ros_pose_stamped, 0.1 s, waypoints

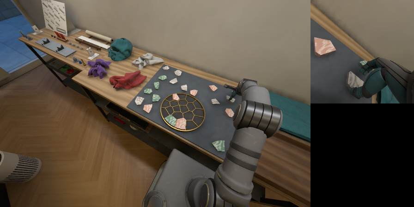R 661 -2 44, 0 1 -100, 97 -24 -1, 47, tips 13 10 104, 18 69 106, 3 69 105. Base. Camera 2 196 635, 49 29 -82, 51 -86 0
pose: {position: {x: 0.6611, y: -0.0020, z: 0.0445}, orientation: {x: -0.788, y: -0.615, z: 0.000, w: 0.003}}
gripper: {position: 0.0468}
thumb: {thumb_x: 0.0128, thumb_y: 0.0100, thumb_z: 0.1042}
index: {index_x: 0.0181, index_y: 0.0694, index_z: 0.1058}
middle: {middle_x: 0.0033, middle_y: 0.0695, middle_z: 0.1050}
base: {forward: 0.0000, left: 0.0000, turn_left: 0.000}

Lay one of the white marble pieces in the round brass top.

pose: {position: {x: 0.6613, y: -0.0016, z: 0.0428}, orientation: {x: -0.788, y: -0.616, z: 0.001, w: 0.002}}
gripper: {position: 0.0470}
thumb: {thumb_x: 0.0129, thumb_y: 0.0097, thumb_z: 0.1042}
index: {index_x: 0.0181, index_y: 0.0694, index_z: 0.1059}
middle: {middle_x: 0.0034, middle_y: 0.0697, middle_z: 0.1051}
base: {forward: 0.0004, left: 0.0003, turn_left: 0.000}
